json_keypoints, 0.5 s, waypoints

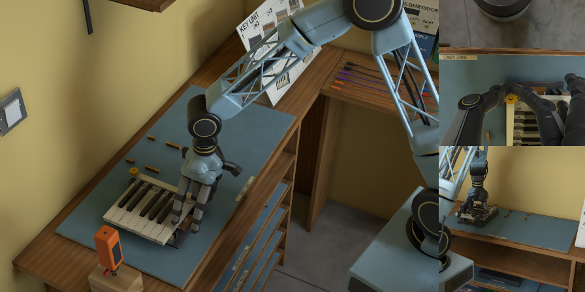R 603 232 79, -1 0 -100, -19 98 1, 0, tips 0 -12 175, 30 105 171, 0 5 177, -30 105 171. Camera -124 1021 1223, 49 -57 -67, -76 -65 0
{"arm": {"points": [603.4, 231.5, 198.6, 604.7, 222.3, 78.6, 600.8, 241.9, 78.7], "thumb": [0.0, -12.2, 174.9], "index": [30.3, 105.0, 170.7], "middle": [0.0, 4.8, 177.0], "ring": [-30.3, 105.1, 170.9]}}

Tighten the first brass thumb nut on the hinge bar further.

{"arm": {"points": [611.8, 234.2, 198.9, 613.7, 225.2, 78.8, 609.8, 244.8, 78.9], "thumb": [0.0, 9.8, 163.9], "index": [30.3, 94.8, 176.1], "middle": [0.0, -25.8, 159.0], "ring": [-30.3, 94.8, 175.9]}}
